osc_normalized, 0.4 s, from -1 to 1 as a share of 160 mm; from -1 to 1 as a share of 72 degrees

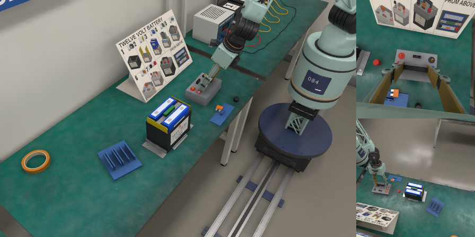R 608 -413 81, 3 -36 -93, -100 -8 0, 81. Base. Camera 1580 75 932, -58 -38 -72, -58 81 3

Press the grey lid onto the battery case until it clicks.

[0.003, -0.004, 0.069, 0.000, 0.000, 0.000, 0.18, 0.000, 0.000, 0.000]
